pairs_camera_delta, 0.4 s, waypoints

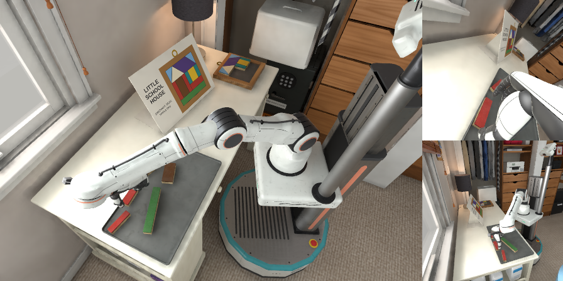R -306 186 1020, -2 61 79, 37 -73 57, 65, tips 21 7 177, 21 125 178, 9 62 105, -14 57 94, -30 56 85. Base. Camera 1760, 3 -61 -79

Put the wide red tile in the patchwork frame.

position x=-3 y=+16 z=+22 grip=+1 thumb thumb_x=+0 thumb_y=+0 thumb_z=+0 index index_x=+0 index_y=+0 index_z=+0 middle middle_x=+0 middle_y=+0 middle_z=-1 ring ring_x=+0 ring_y=+0 ring_z=+0 little little_x=+0 little_y=+0 little_z=+0
